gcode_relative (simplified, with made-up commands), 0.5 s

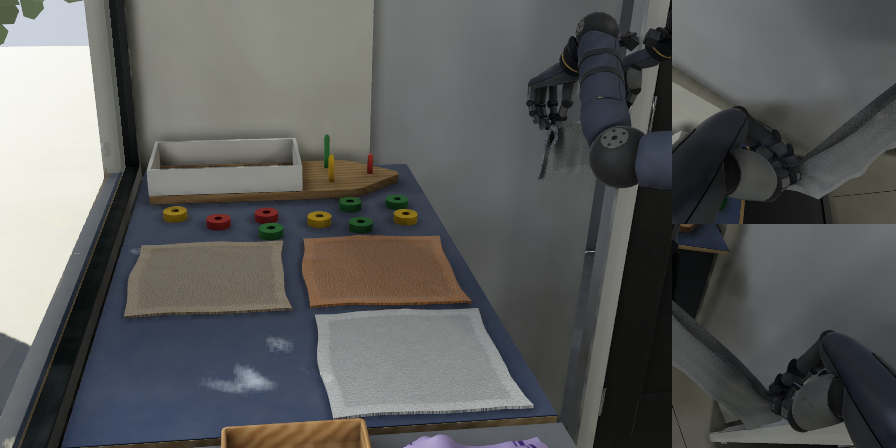R 696 -69 1103, -1 2 -100, 98 18 0, 0, tips 12 36 124, 21 50 125, 4 52 126, -13 47 121, -28 49 109. L 695 127 1103, 0 -2 -100, -99 14 0, 0, tips 19 -40 125, 23 -55 127, 5 -51 125, -12 -47 122, -28 -49 109. Base. Camera -349 1324 1544, 77 -50 -40, -54 -84 1

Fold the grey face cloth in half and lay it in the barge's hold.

T1 G91 G1 X0.1 Y0.7 Z-0.3 A0.0 B0.0 C0.0 S0.0
T2 G91 G1 X-0.3 Y1.5 Z-0.1
M100 (base) 0.0 0.0 -0.2
